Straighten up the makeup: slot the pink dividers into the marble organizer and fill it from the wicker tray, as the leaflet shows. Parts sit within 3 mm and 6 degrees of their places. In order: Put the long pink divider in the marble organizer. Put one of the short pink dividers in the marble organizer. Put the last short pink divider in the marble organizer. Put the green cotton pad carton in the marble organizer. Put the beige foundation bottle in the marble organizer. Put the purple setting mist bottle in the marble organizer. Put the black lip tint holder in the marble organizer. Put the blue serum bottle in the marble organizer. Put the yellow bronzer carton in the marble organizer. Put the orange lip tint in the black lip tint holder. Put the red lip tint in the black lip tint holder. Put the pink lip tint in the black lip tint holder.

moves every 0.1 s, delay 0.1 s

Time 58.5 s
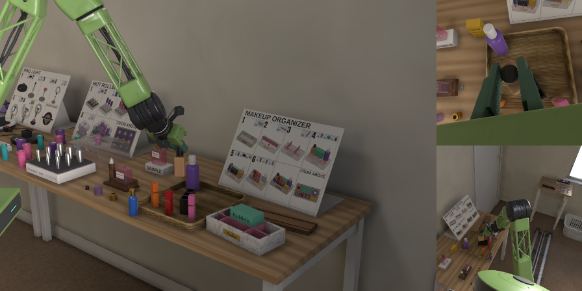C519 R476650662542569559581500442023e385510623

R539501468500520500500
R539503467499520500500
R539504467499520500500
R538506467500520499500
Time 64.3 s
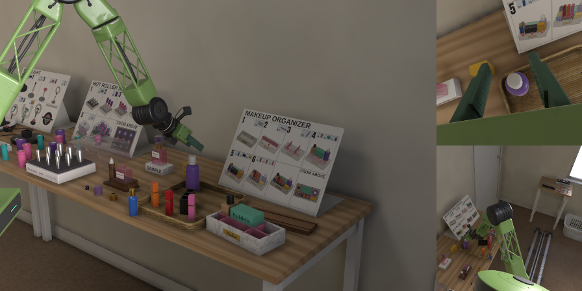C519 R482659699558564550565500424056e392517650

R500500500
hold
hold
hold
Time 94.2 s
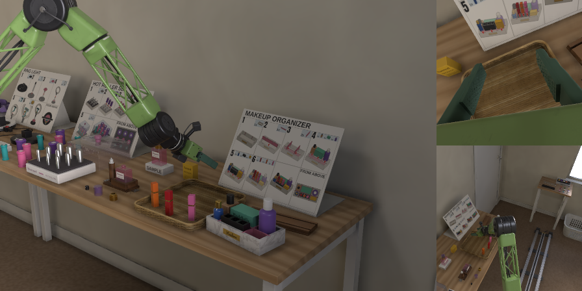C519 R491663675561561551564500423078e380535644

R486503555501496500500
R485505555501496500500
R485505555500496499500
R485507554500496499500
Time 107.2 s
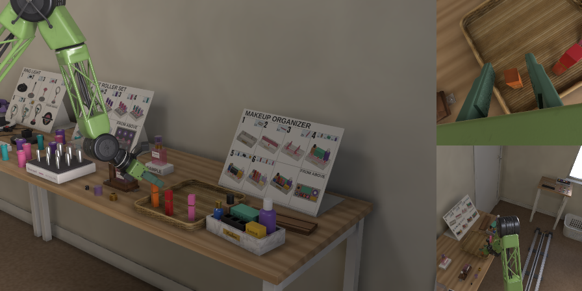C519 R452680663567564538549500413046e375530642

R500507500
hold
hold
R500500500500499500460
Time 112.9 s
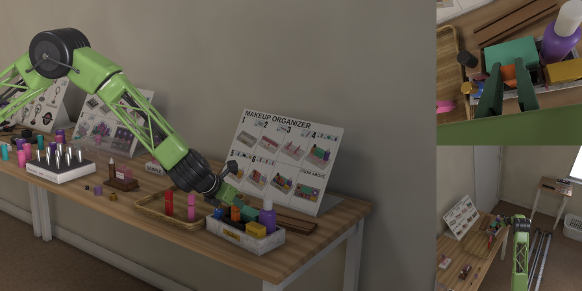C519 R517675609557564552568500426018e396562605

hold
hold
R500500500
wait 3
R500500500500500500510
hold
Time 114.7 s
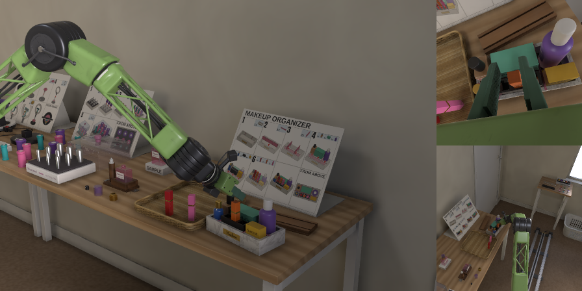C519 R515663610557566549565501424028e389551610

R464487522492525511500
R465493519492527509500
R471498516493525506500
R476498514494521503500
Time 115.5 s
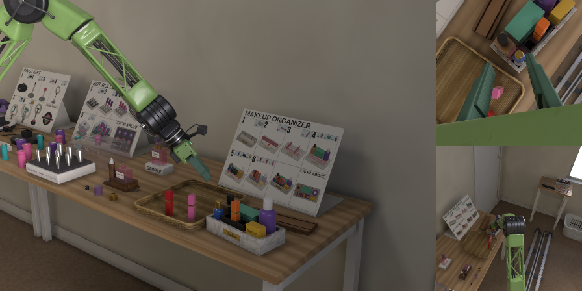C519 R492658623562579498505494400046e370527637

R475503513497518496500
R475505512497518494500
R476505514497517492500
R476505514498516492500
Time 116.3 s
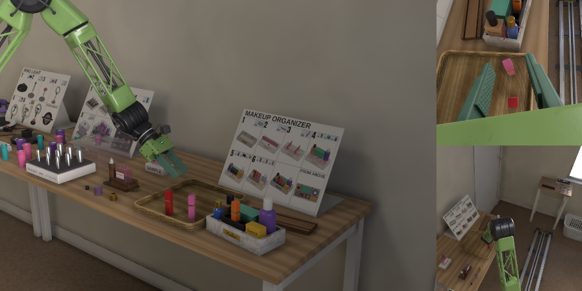C519 R470663637569563463456496411046e368524658

R487519509501505496500
R494516505500503498500
R498510501
hold
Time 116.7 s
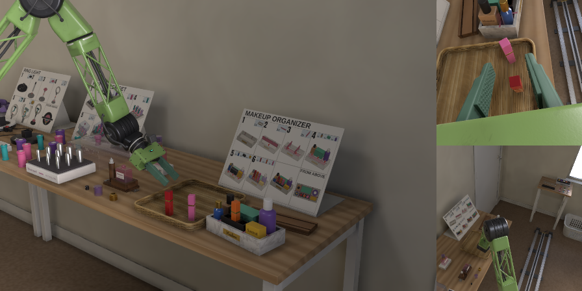C519 R465670640570559459449500414046e372528661

hold
hold
R500501500
R500506500
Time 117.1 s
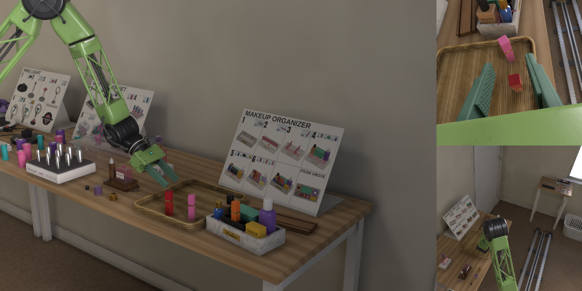C519 R465670640570559458449500414046e372528661

R500513500
R500519500
R500520500
R500516500
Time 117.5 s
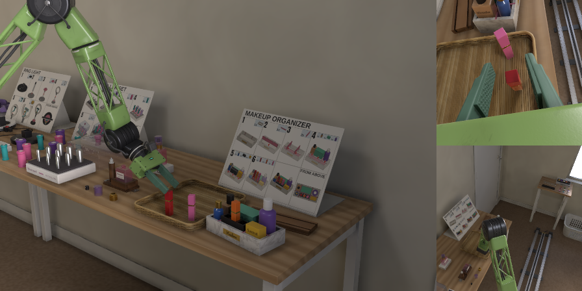C519 R465677640570559458449500414046e378533662

R500510500
R500504500
hold
hold
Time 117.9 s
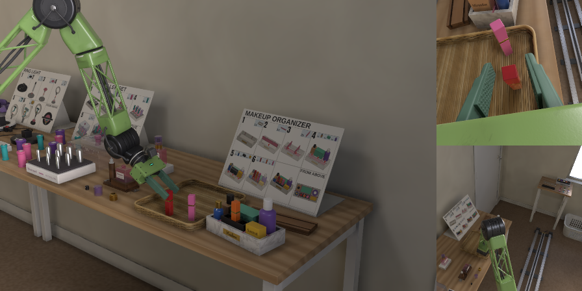C519 R465680640569559458449500414046e380535662

R500500500500500500460
R500500500500500500460
R500500500500500500460
R500500500500500500470
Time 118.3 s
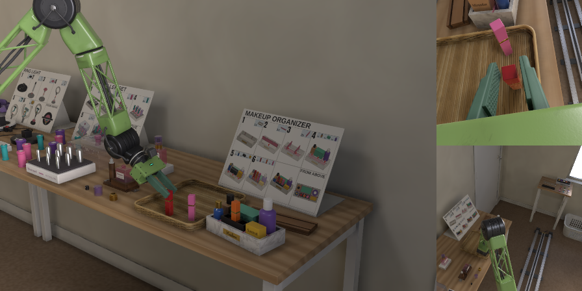C519 R465680640569559458449500414019e380535662

hold
hold
hold
hold
R500493500
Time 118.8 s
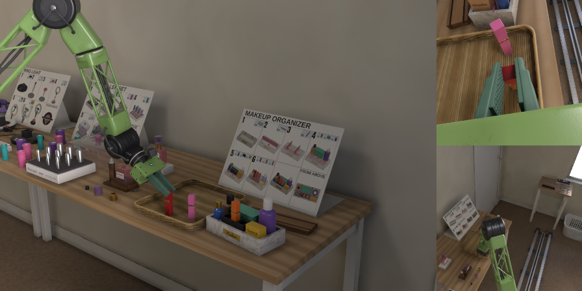C519 R465680640569559458449500414018e380535662

R501485499
R503474497500501500500
R506466495
R512458491501502500500
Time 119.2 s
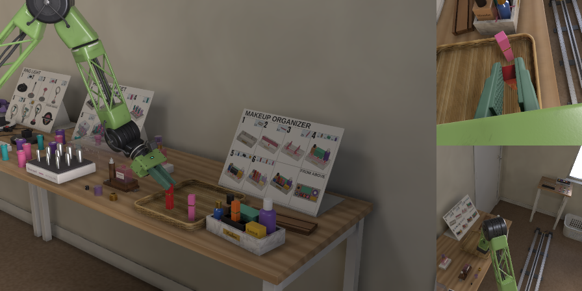C519 R467670639569559458448499414018e373529661

R519456486501504500500
R526461481500505500500
R531466478500505500500
R535473475500506500500
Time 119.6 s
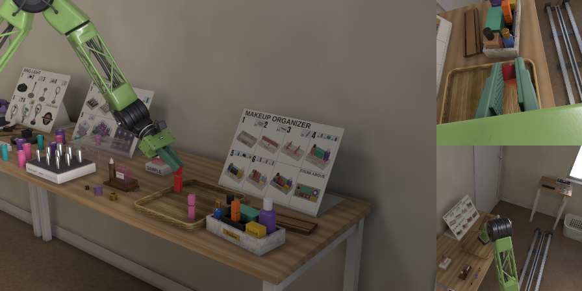C519 R475655633566559454443500417018e366523658

R538480473500507500500
R540488471499507500500
R541493470499507499500
R541501470500507499500
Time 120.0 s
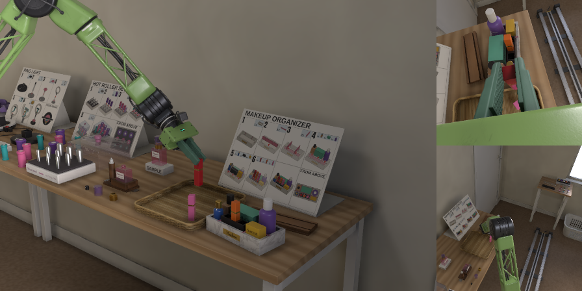C519 R494647619561559447434500425018e373528652

R540509472500507499500
R535519475499506499500
R529526479499505500500
R518528487500503500500
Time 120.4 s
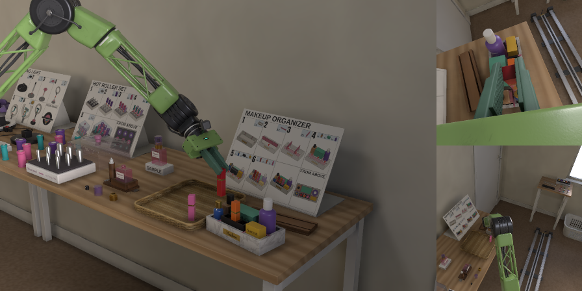C519 R509654608555559442428500431018e386541647

R508527494500502499500
R502520498
R501515500
hold
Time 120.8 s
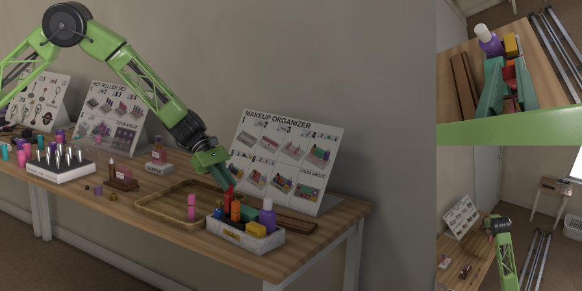C519 R511663606555559441426500432018e392547646

hold
R499500500
hold
R500501500
R500502500
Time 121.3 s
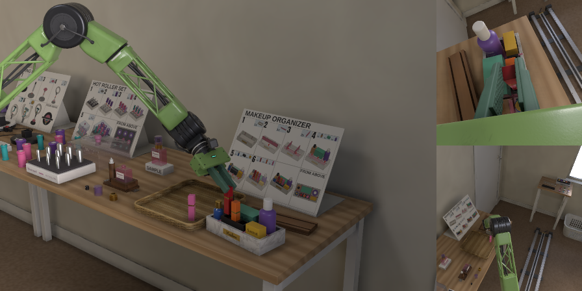C519 R511663606555559441426500432018e392547647

R500505500499500501500
R500506500
R500506500
R500505500
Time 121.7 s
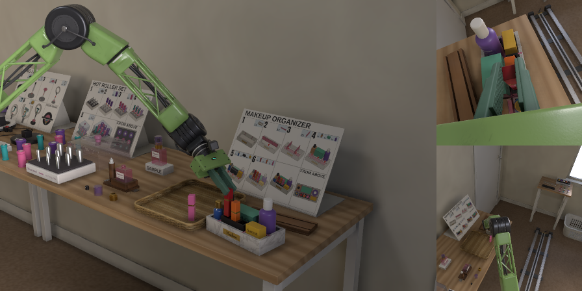C519 R511665606554559440426499432018e393548647

R500506500
R500506500
R500505500
R500505500
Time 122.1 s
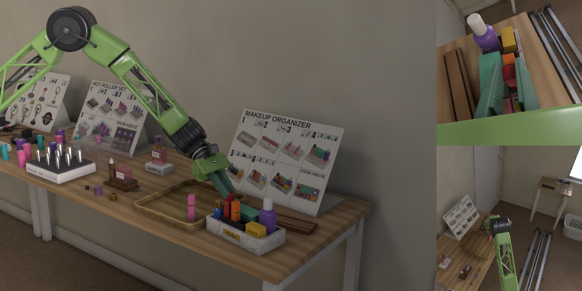C519 R511668606554559440426499432018e394550647

R500506500
R500506500
R500505500
R500505500
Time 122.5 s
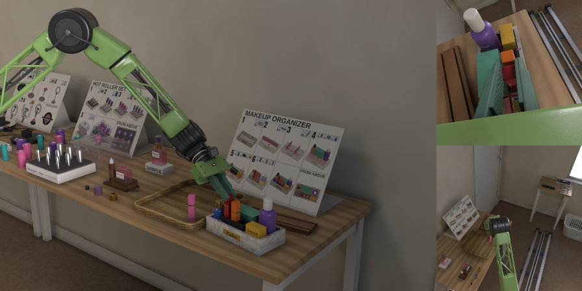C519 R511670606554559440426499432018e395551647

R500505500
R500506500
R499505500
R499504500
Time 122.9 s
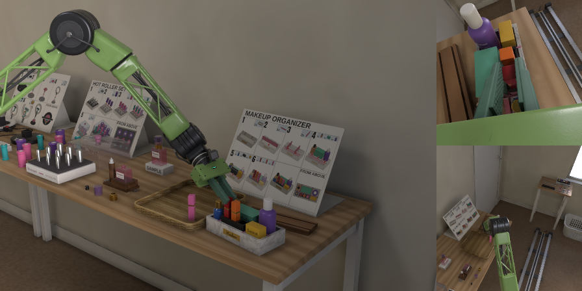C519 R511673606554559440426499432018e396552647

R500501500
hold
hold
R500501500500499500510
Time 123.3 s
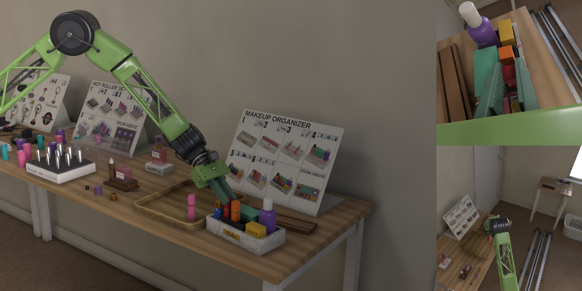C519 R511673606554559440426499432018e396552647

hold
hold
hold
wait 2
R500494500
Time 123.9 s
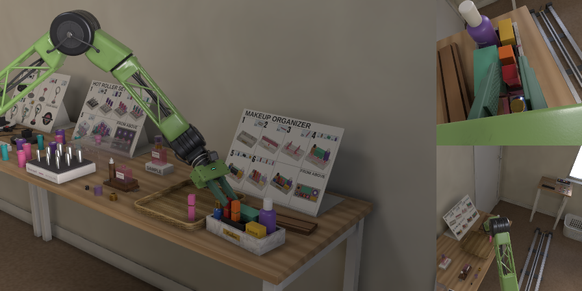C519 R511673606555559441427499432028e396552646

R499487501
R494479506501497500500
R489475512502493501500
R482477518502488502500
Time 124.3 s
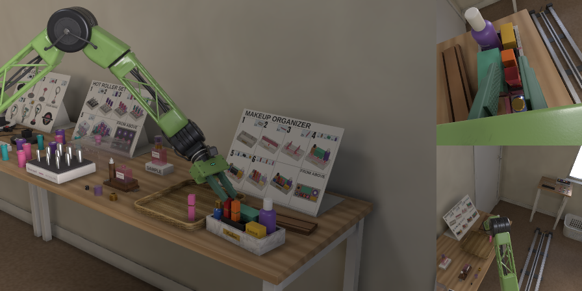C519 R510668607556559442428499430028e393549647

R478486522502484503518
R475493524502483503500
R474496525503483503500
R475501526503483503500
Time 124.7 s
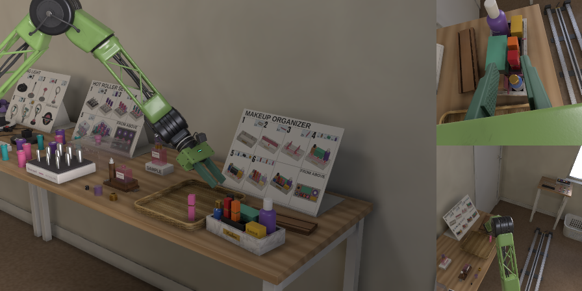C519 R501661616565562456444499417039e382537647

R474504524502484504500
R475509523502485504500
R477511521502486503500
R482516517502488503500
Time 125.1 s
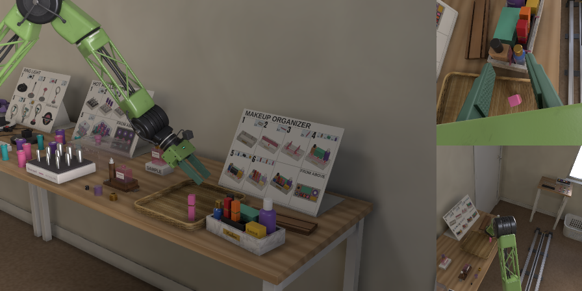C519 R489663628570567476468500405046e373529646

R486518513501490502500
R492516508501494502500
R496512504
R500507502500499500500
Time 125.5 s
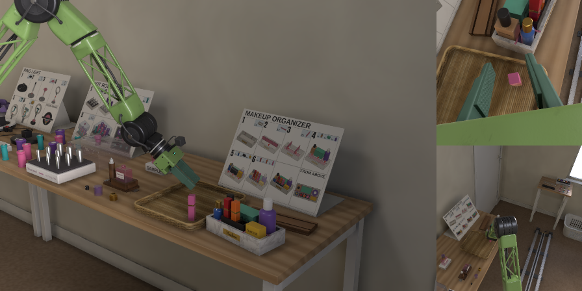C519 R484669633571569485479500402046e374530645

hold
hold
hold
R500506499
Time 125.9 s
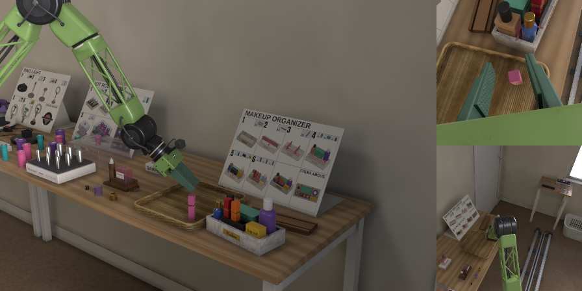C519 R484671633571569485480500402046e375531645

R500513499
R500519499
R499520500
R500516500
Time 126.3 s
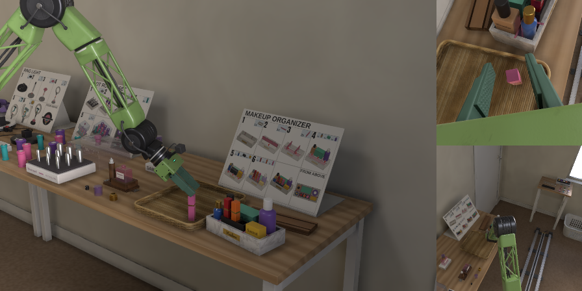C519 R484676633571569485480500402046e380535645

R500510500
R499504500
R500502500
hold
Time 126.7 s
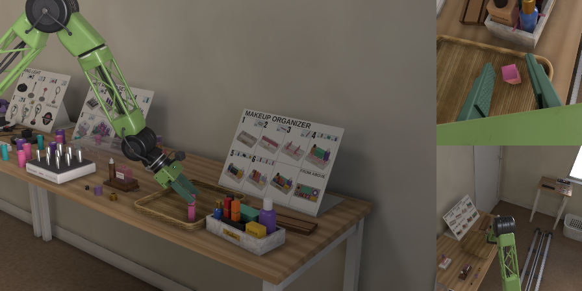C519 R484680633571569485480500402046e382536645

R500500500500500501460
R500500500500500501460
R500500500500500500460
R500501500500500500469
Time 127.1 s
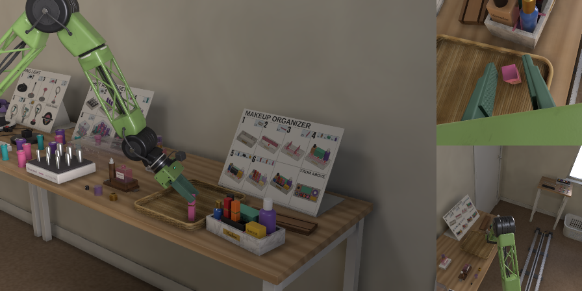C519 R484680633570570485480500402031e381536645

hold
hold
hold
hold
R500494500
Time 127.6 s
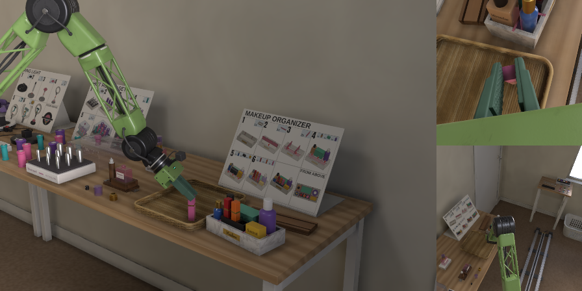C519 R484680633570570485480500402018e382536645

R500486500
R500472499
R502462498500501500500
R505457495500503500500
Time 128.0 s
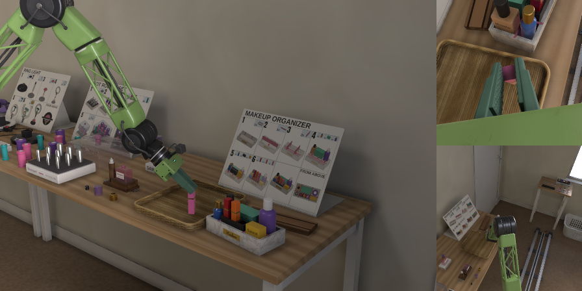C519 R484670632570570485479500402018e375530645

R509457492500504500500
R511464489500505500500
R512471488500506500500
R513478488500506500500
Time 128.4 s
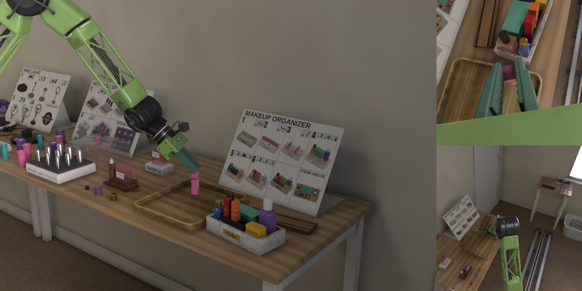C519 R489654628569570480472500404018e368524645

R513481488500506499500
R514483486499507499500
R515486486499507500500
R516487484500508500500
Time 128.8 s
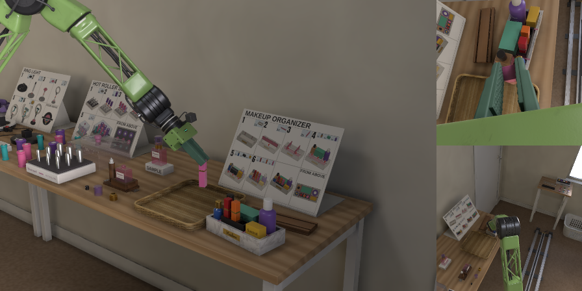C519 R495647623567569473463500407018e368524644

R520487480500510500500
R523489477500511500500
R527493473500513500500
R532496467500516500500
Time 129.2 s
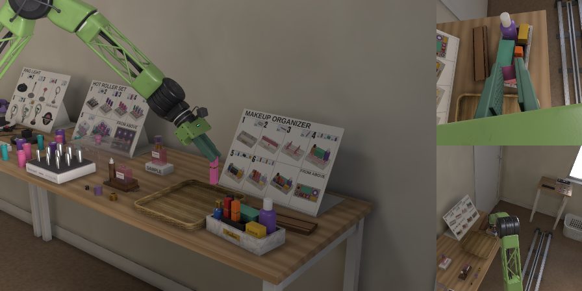C519 R504642613561570463449500414018e373529643

R535505465499517500500
R535514465499517499500
R529525472499514499500
R520534480499510499500
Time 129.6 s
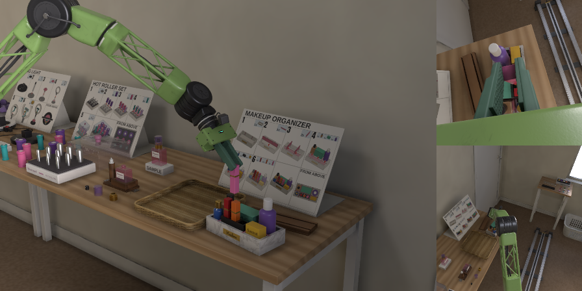C519 R518648599551570450430500429018e388543639

R511535489499505499500
R504533496500502500500
R500524499
R499516500
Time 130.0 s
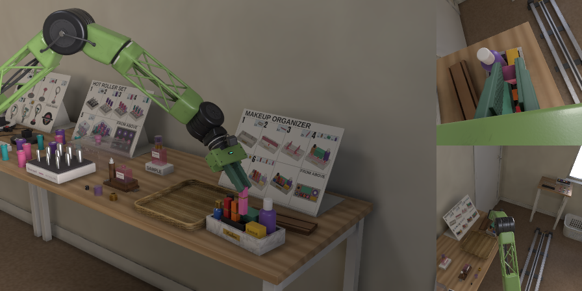C519 R521661596549570447427500432018e395552638

R499509500
hold
hold
hold
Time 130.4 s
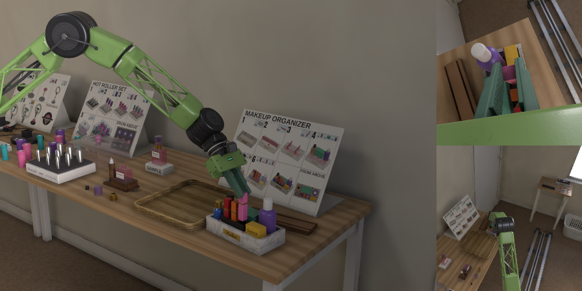C519 R521664596549570447427500432018e396553638

hold
R501503501
R501505501
R501506500
R500505500
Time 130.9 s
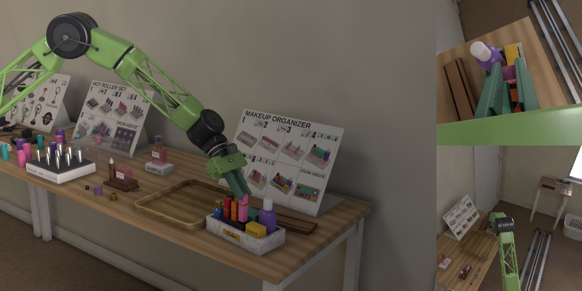C519 R521665596549570447427500432018e397554638

R500505500
R500506500
R500505500
R500505500
